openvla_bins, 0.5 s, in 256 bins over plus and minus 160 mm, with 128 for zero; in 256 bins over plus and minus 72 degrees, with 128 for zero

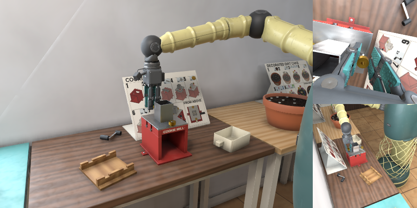R -17 -1 953, 0 95 30, -36 -28 89, 26. Base. Camera 469, -1 -95 -30

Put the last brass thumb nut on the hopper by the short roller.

129 142 133 128 130 127 0 128 128 128
